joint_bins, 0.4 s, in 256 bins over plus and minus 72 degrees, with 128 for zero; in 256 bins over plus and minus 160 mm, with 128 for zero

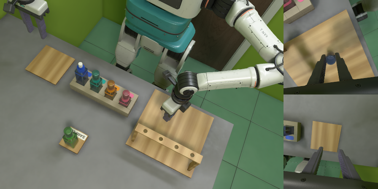R joints 93 63 -79 106 -85 103 -140, 433 -324 188, 0 0 -100, 6 -100 0, 47. L joints 100 58 -114 118 -93 74 134, 394 257 49, 0 0 -100, -96 27 0, 27. Torso joints 364. Base. Camera 869 256 1008, -46 -13 -88, -49 86 13

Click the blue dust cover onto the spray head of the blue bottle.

128 128 128 128 128 128 128 93 138 109 136 125 143 136 142 35 128 128 128 128
